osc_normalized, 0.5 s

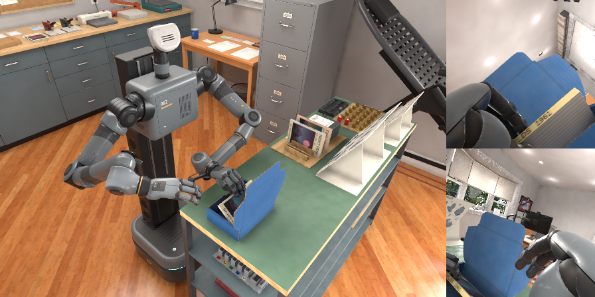R 508 -293 1055, 25 57 -78, 79 35 50, 62, tips 17 7 123, 27 86 125, 6 86 124, -16 86 121. L 551 -92 946, 85 -2 -53, -53 9 -84, 3, tips 17 -36 123, 24 -57 125, 6 -56 124, -13 -55 121. Base. Camera 1074 -771 1786, -53 61 -59, 75 67 1

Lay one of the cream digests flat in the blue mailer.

[0.000, 0.000, 0.000, 0.000, 0.000, 0.000, -0.29, 0.000, 0.000, 0.000, 0.000, 0.000, 0.000, 0.000, 0.000, 0.000, 0.000, 0.000, 0.000, 0.015, -0.003, -0.038, 0.006, 0.064, 0.014, 0.83, -0.030, 0.235, 0.114, 0.013, -0.152, 0.068, 0.000, -0.090, 0.038, 0.000, -0.052, 0.017, 0.000, 0.000, 0.000]
